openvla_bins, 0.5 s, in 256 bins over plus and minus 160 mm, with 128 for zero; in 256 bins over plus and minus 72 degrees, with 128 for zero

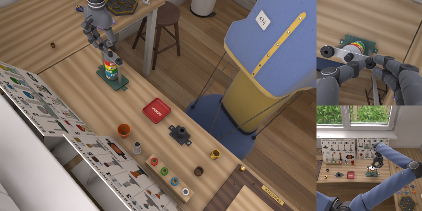R -228 -251 943, -11 51 85, -85 -50 19, 16, tips 0 -20 176, 15 19 178, -15 19 178. Base. Camera 1621, 11 -51 -85

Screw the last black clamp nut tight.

126 128 128 118 175 207 2 128 128 128 128 128 128 128 128 128 128 128 128
